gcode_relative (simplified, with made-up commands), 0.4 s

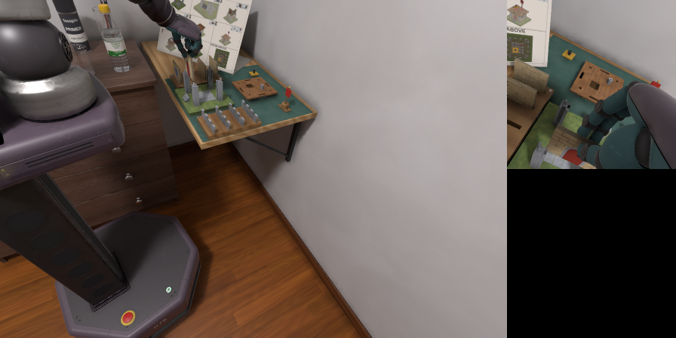R 433 156 966, 8 24 -97, 98 -18 4, 2, tips 15 39 125, 24 56 125, 6 56 126, -10 41 58, -22 41 53. Base. Camera 68 -573 1293, 48 49 -73, 77 -63 9

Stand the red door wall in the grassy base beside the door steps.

G91 G1 X0.0 Y0.3 Z-9.4 A-0.1 B0.0 C0.6 S0.0
